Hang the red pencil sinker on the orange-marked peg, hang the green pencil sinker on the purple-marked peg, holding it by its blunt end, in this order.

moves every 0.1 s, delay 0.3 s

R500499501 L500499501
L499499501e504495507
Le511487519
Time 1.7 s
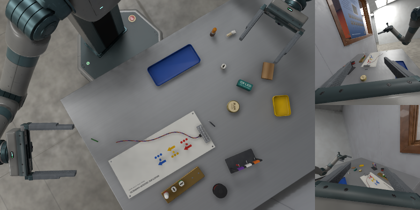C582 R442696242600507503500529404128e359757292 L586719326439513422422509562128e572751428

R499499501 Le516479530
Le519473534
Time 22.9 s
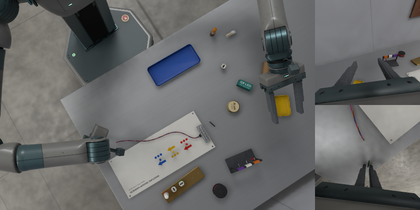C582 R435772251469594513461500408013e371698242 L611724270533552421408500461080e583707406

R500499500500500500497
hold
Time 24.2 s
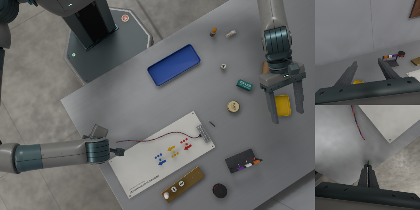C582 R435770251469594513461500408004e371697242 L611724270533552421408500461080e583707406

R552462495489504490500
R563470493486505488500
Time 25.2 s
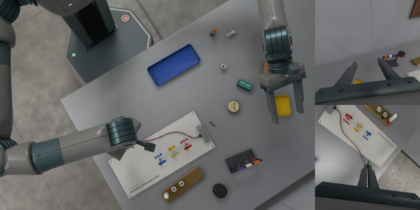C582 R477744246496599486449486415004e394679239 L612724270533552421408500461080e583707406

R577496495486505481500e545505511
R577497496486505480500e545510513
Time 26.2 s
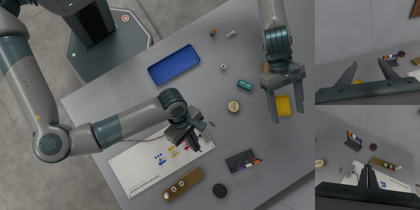C582 R540742243538577449430488429004e431686249 L612724270533552421408500461080e583707406

R556528498491501482500e536525531
R543533488493500487500e530514526
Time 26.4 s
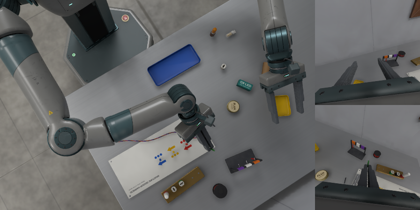C582 R552744243546569444428492432004e438690253 L612724270533552421408500461080e583707406

R529533480e522507520
R518531476498500496500e516508516
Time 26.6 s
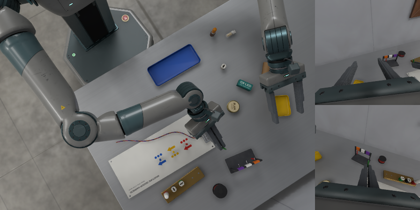C582 R563748244552560439426497433004e445696259 L612724270533552421408500461080e583707406

R510523477
R506516479
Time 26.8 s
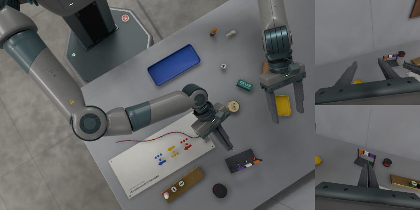C582 R570753242556553437425499433004e451698263 L612724270533552421408500461080e583707406

R504510482
R503507484
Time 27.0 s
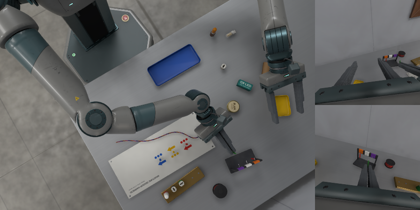C582 R573758238557552436425500433004e454699266 L612724270533552421408500461080e583707406

R502504490
R501501495
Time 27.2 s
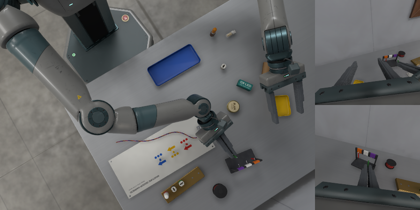C582 R575761235557552436425500433004e455700267 L612724270533552421408500461080e583707406

hold
hold
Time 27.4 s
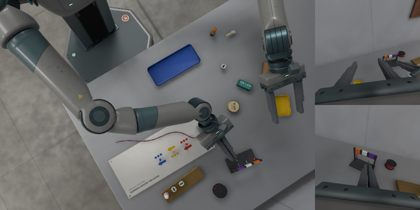C582 R575762233557552436425500433004e455701268 L612724270533552421408500461080e583707406

hold
hold
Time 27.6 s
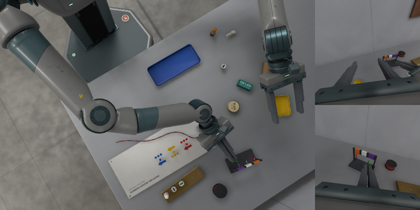C582 R576763232557552436425500433004e456702269 L612724270533552421408500461080e583707406

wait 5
R498498499
hold
hold
R498499499
R498499499
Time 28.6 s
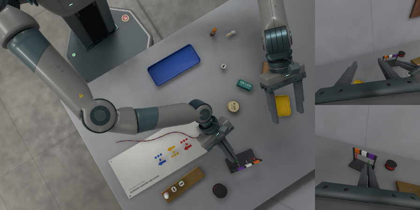C582 R576763232557552436425500433004e456702269 L612724270533552421408500461080e583707406

R498500498
R499500497
hold
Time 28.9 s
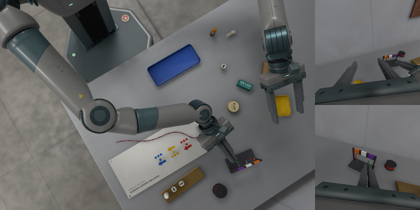C582 R576762231557552436425500433004e456702268 L612724270533552421408500461080e583707406

R500499498
R500499498
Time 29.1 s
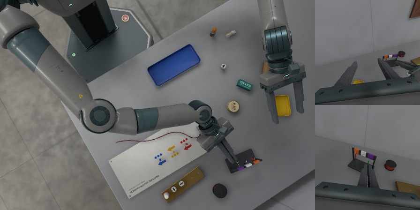C582 R576763231557552436425500433004e456702268 L612724270533552421408500461080e583707406

R500499498
R499499497
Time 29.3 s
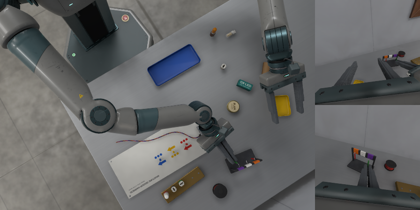C582 R576763230557552436425500433004e456702269 L612724270533552421408500461080e583707406

R499499496
R500499495
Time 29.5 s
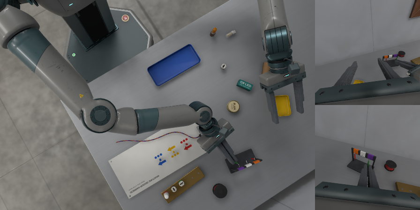C582 R576763230557552436425500433004e456702269 L612724270533552421408500461080e583707406

R500500495
hold
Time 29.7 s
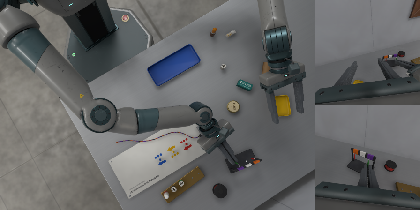C582 R576763230557552436425500433004e456702269 L612724270533552421408500461080e583707406

R499499498
hold
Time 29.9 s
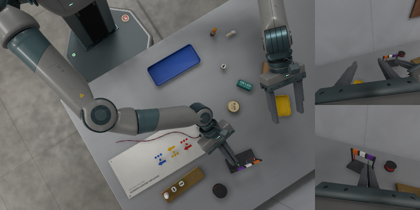C582 R577763229557552436425500433004e456702269 L612724270533552421408500461080e583707406

hold
hold
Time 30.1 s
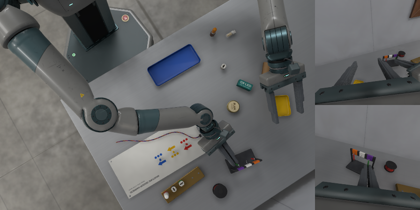C582 R577763228557552436426500433004e456702269 L612724270533552421408500461080e583707406

hold
R498499500500500500510
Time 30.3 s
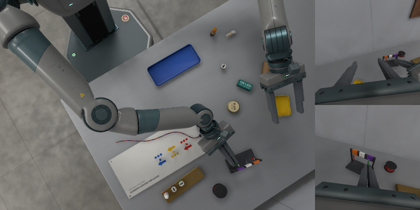C582 R577763228557552436426500433004e457702269 L612724270533552421408500461080e583707406

R498499500500500500505
hold
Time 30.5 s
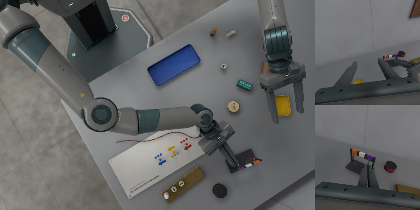C582 R577763228557552436425500433004e457702269 L612724270533552421408500461080e583707406

hold
hold
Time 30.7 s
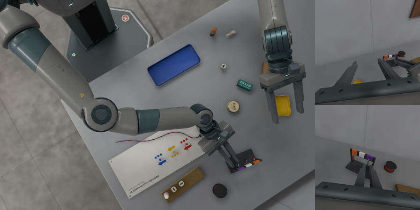C582 R577763228557552436425500433014e457702269 L612724270533552421408500461080e583707406

hold
R492496508
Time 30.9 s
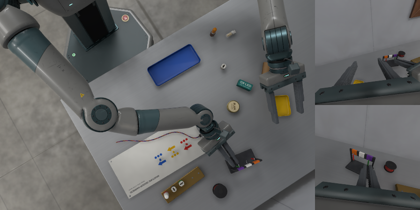C582 R577763228557552436425500433008e457702269 L612724270533552421408500461080e583707406

R486492515
R480484521
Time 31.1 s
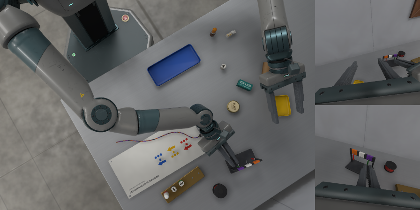C582 R577763228557552436425500433008e456702269 L612724270533552421408500461080e583707406

R478475524500500500540e484485483
R476463525500500500540e484477481
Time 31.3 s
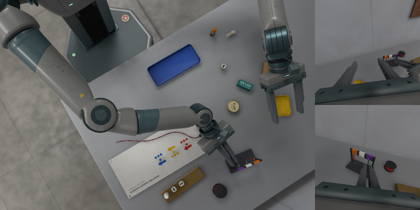C582 R576763229557552436425500433008e456702269 L612724270533552421408500461080e583707406

R475454527500500500540e484471481
R475447527500500500532e487468483
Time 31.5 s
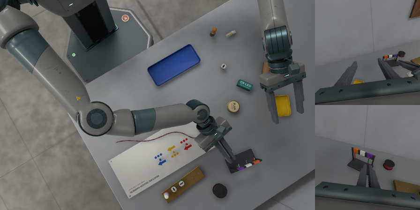C582 R573761232557552436426500433010e454701266 L612724270533552421408500462080e583707406

R475446527e487468485
R477450525e489471488
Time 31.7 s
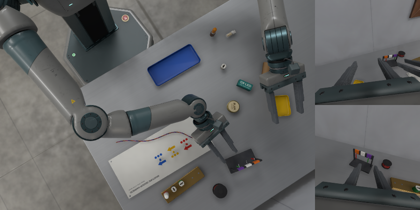C582 R569755236557551436426500433062e451698263 L612724270533552421408500462080e583707406

R480456521e491476491
R484466516e494480494
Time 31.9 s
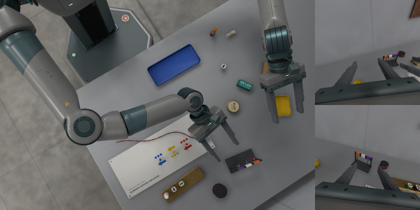C582 R565746241558551436426500433080e448693260 L612724270533552421408500462080e583707406

R488476511
R493486507
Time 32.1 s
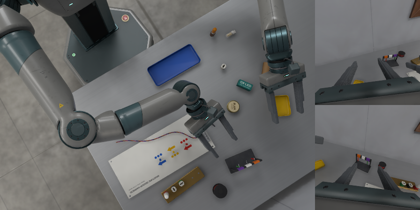C582 R562738245558551436426500433080e446688257 L612724270533552421408500462080e583707406

hold
hold
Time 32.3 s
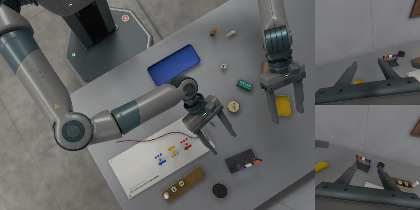C582 R559733247558551436426500433080e444684256 L612724270533552421408500462080e583707406

hold
hold
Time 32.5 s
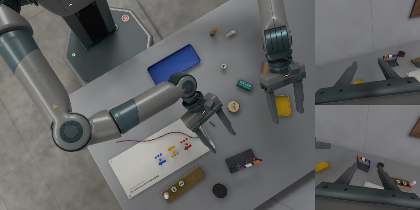C582 R558731248557551436426500433080e444682256 L612724270533552421408500461080e583707406

R498498500
hold
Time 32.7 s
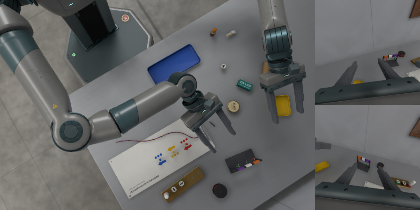C582 R558731248557552436426500433080e444682256 L612724270533552421408500461080e583707406

hold
hold
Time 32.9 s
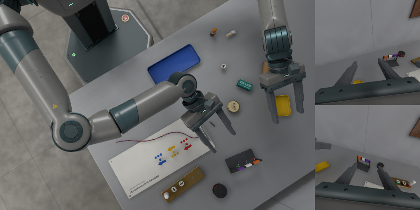C582 R558731248557552436426500433080e444682256 L612724270533552421408500461080e583707406

hold
hold
